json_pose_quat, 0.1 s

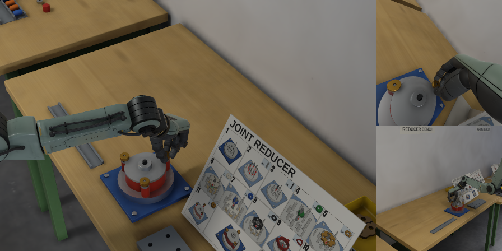R 612 222 914, -1 -1 -100, 55 84 -1, 10, tips 17 41 148, 31 75 151, 8 65 148, -14 52 67. Base. Camera 617 -888 1975, 4 75 -66, 100 -5 0
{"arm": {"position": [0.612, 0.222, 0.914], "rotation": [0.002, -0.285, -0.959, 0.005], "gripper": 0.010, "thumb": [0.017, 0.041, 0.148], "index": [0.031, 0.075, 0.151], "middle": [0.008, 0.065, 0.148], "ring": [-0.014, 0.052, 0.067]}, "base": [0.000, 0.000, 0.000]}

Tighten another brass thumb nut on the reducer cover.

{"arm": {"position": [0.609, 0.225, 0.913], "rotation": [0.002, -0.407, -0.913, 0.005], "gripper": 0.000, "thumb": [0.028, 0.065, 0.139], "index": [0.027, 0.055, 0.143], "middle": [0.008, 0.064, 0.147]}, "base": [0.000, 0.000, 0.001]}
